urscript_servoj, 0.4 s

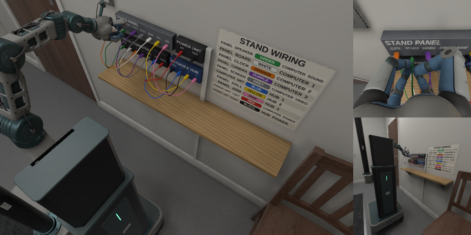R joints 5 76 13 93 9 20 138, 273 -601 1048, -2 -82 -58, -70 42 -58, 9, tips 0 -14 158, 21 0 125, 0 14 161, -14 0 160. Torso joints 483. Base. Camera -528 68 1693, 35 -50 -80, -82 -57 0
servoj([0.0796, 1.3204, 0.2263, 1.6182, 0.1654, 0.3469, 2.4101])
rq_move(240)
set_thumb([0.000, -0.014, 0.158])
set_index([0.021, 0.000, 0.125])
set_middle([0.000, 0.014, 0.161])
set_ring([-0.014, 0.000, 0.160])
set_torso([0.483])
set_base([0.000, 0.000, 0.0000])

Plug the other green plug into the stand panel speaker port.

servoj([0.0966, 1.3096, 0.2391, 1.5992, 0.1594, 0.3611, 2.4078])
rq_move(255)
set_thumb([0.000, -0.014, 0.157])
set_middle([0.000, 0.006, 0.157])
set_ring([-0.006, 0.000, 0.157])
set_base([0.000, 0.000, -0.0002])
